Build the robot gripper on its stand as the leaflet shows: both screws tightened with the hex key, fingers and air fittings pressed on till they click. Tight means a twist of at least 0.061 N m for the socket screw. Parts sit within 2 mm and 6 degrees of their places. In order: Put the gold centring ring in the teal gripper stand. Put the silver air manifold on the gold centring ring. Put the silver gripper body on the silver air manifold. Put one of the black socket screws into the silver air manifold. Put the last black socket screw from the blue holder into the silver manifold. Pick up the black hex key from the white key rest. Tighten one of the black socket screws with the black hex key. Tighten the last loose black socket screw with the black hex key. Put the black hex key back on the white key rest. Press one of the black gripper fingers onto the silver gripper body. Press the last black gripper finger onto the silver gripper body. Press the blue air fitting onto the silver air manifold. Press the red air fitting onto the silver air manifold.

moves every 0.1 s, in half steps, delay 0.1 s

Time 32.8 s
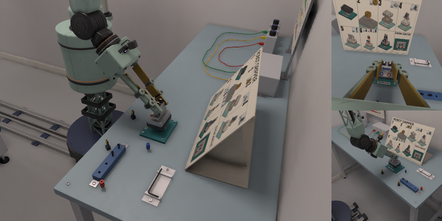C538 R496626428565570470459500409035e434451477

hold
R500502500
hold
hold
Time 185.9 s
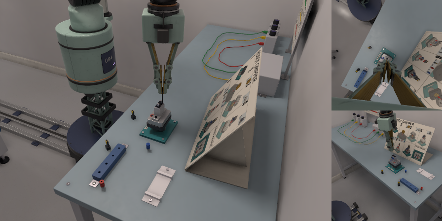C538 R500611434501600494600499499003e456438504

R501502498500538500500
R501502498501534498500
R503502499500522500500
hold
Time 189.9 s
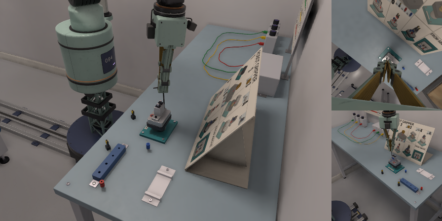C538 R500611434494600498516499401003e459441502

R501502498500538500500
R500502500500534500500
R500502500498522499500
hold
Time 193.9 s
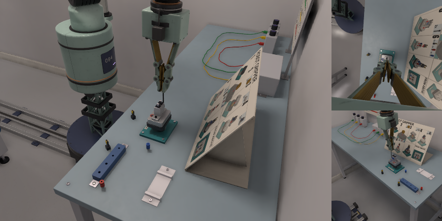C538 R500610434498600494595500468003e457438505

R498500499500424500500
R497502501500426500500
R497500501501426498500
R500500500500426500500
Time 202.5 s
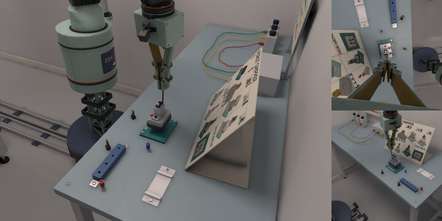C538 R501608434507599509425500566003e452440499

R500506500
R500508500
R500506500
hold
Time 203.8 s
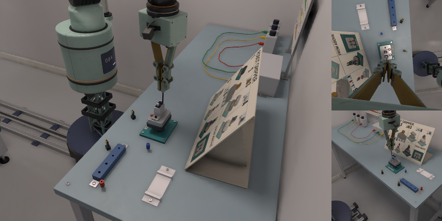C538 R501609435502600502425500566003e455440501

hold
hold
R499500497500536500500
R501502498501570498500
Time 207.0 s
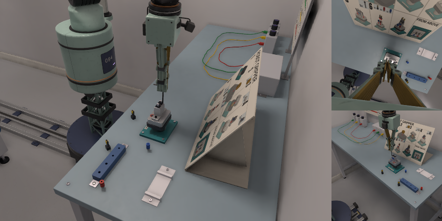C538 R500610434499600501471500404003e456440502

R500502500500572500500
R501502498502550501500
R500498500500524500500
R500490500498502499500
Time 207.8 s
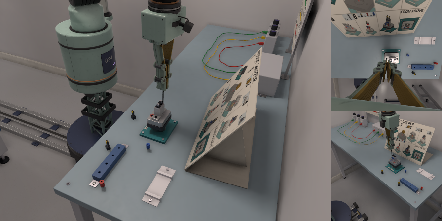C538 R500608434499600500454500411003e455439503

R498500499500416500500
R500500500500418500500
R501500498500418500500
R501500498500418500500
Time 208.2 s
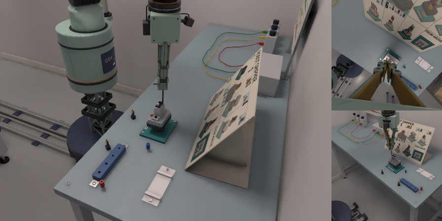C538 R500608434499600500514500401003e455439503

R501500498500418500500
R500500500500418500500
R501500498500420500500
R501500498500420500500
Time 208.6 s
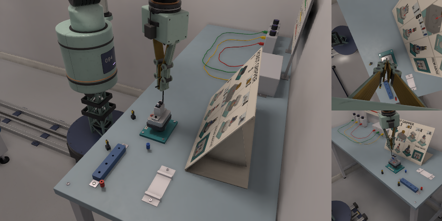C538 R500608434499600499568500427003e456439503

R501500498500418500500
R500502500500418500500
R500500500500418500500
R502500501500418500500
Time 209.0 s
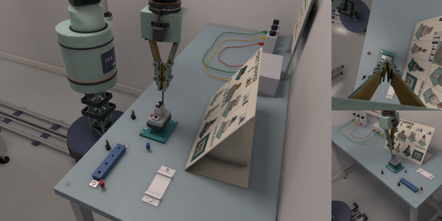C538 R500608434500600499598500478003e456439503

R502500501500418500500
R502500501500420500500
R500500500500420500500
R502500501500418500500
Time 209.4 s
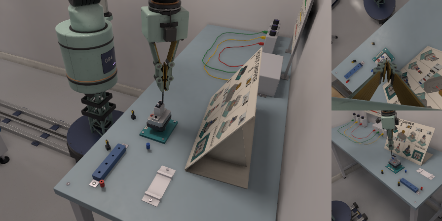C538 R501608434500600499593500537003e455439503

R502502501500418500500
R502500501500418500500
R500500500500418500500
R500500500500420500500
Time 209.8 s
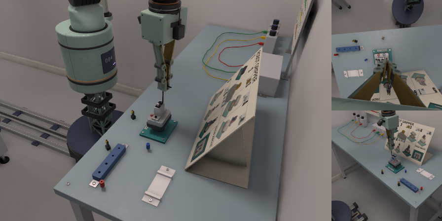C538 R501608434501600499554500584003e455439503

R500500500500420500500
R499500502500418500500
R499500502500418500500
R499500502500420500500
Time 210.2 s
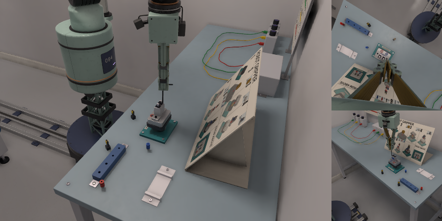C538 R501608434501600500497500600003e455439503

R500500500500442500500
hold
R500500500500496500500
hold
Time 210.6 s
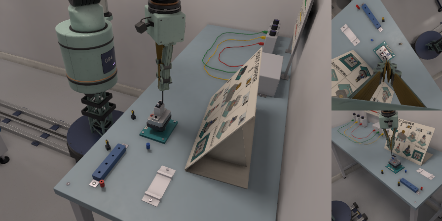C538 R501608434501600500465500593003e455439503

hold
R500504500500498500500
R500510500
hold
R500504500
hold
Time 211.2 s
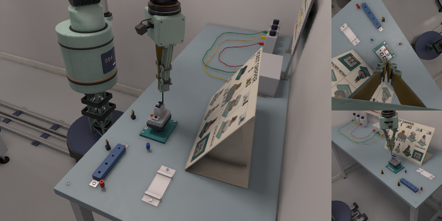C538 R501610434501600500464500593003e456440502

hold
R500502500500534500500
R500502500500566500500
R501502498500580500500
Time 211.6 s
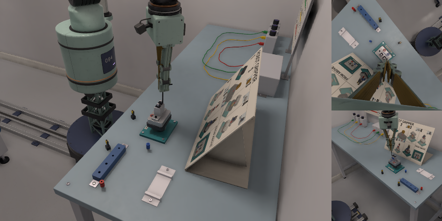C538 R501610434501600500479500598003e456440502

R501502498500582500500
R500502500500582500500
R500502500500580500500
R500502500500582500500
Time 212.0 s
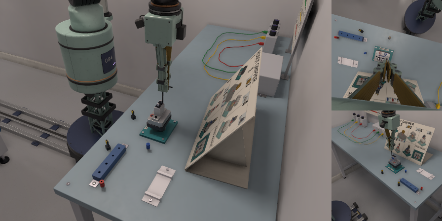C538 R501610434500600499538500593003e456440502

R498502499500582500500
R498502499501580498500
R498502499501580498500
R500502500500580500500
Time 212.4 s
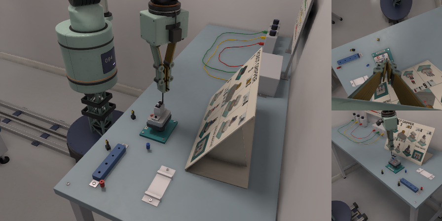C538 R501610434501600499584500555003e456439502

R500502500500582500500
R500502500500582500500
R498502499500580500500
R500502500500580500500
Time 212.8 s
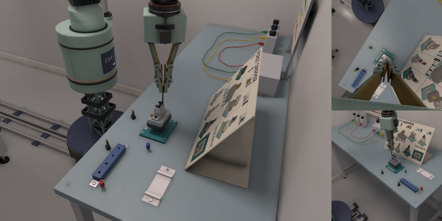C538 R500610434500600499600500497003e456439502

R500502500500580500500
R498502499501582498500
R498502499501582498500
R499502502500582500500
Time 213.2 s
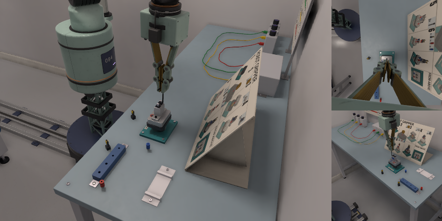C538 R500610434499600500581500441003e456440502

R500502500500584500500
R500502500500584500500
R500502500501584498500
R500502500500584500500
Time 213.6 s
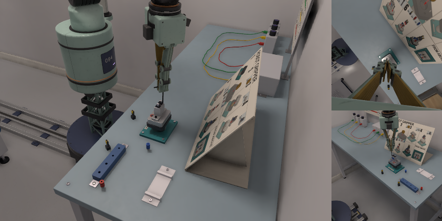C538 R500610434499600500532500405003e456440502

R500502500500584500500
R502502501500584500500
R499502502498584499500
R502502501498584499500
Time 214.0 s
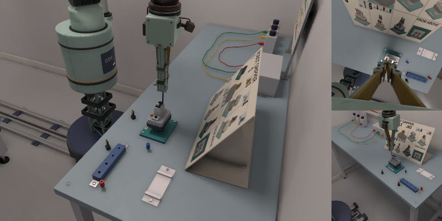C538 R500610434499600501470500404003e456440502

R500502500500574500500
R501502498502552501500
R500498500500526500500
R499492502498504499500
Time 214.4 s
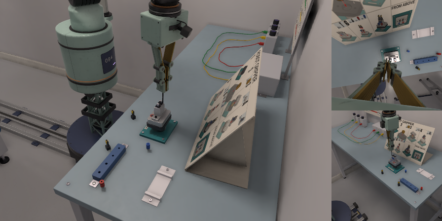C538 R500610434499600501431500428003e456440502

R500488500498478499500
R501488498500444500500
R501496498502422501500
R501502498500416500500
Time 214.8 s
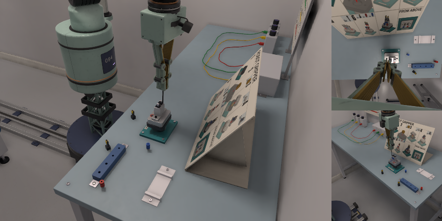C538 R500608434500600500452500412003e455439503

R500502500500418500500
R500500500500416500500
R499500497500416500500
R499500497500418500500
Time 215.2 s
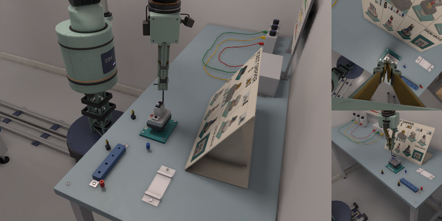C538 R500608434500600500512500401003e455439503

R501500498500420500500
R500500500500418500500
R500500500499418502500
R501500498500418500500
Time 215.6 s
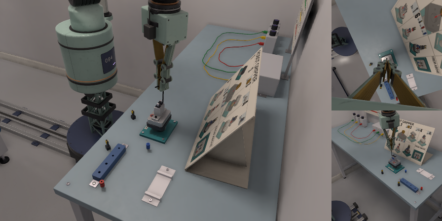C538 R500608434500600500566500425003e455439503

R503500499500418500500
R501500498500418500500
R502500501500420500500
R500500500500418500500
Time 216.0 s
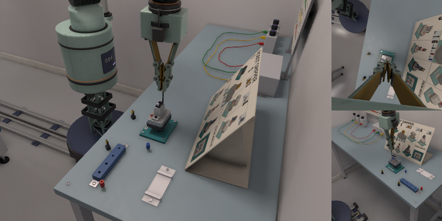C538 R500608434500600499597500476003e456439503

R500500500500418500500
R502500501500418500500
R502500501500418500500
R502500501500418500500
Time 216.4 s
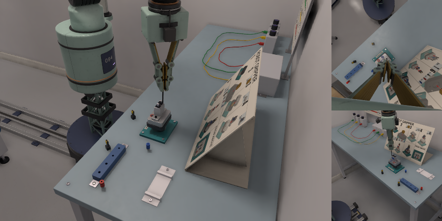C538 R501608434500600499593500536003e455439503

R500500500500418500500
R500500500500420500500
R502500501500420500500
R501500503500418500500
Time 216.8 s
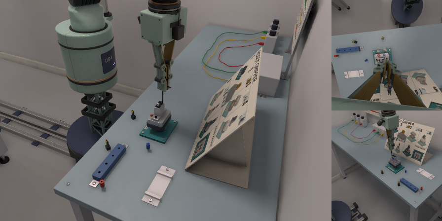C538 R501608434501600500556500583003e455439503

R501500503500418500500
R500500500500418500500
R500500500500418500500
R500500500500418500500
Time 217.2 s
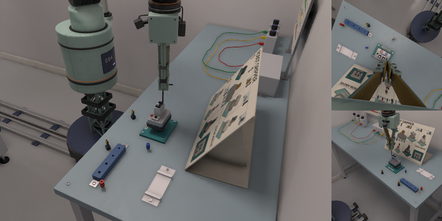C538 R501608434501600500499500600003e455439503

R499500502500418500500
R499500502500418500500
R499500502500418500500
R500500500500420500500
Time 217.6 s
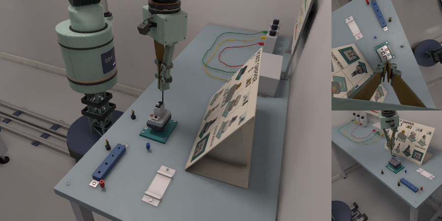C538 R501608434501600500442500581003e455439503

R498500499500420500500
R498500499500418500500
R497500501500420500500
R499500502500446500500
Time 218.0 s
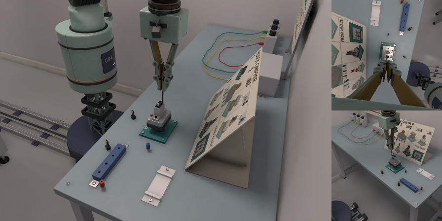C538 R501608434500600501406500534003e455439503

R500500500500478500500
hold
R500500500500500500500
hold
R500504500
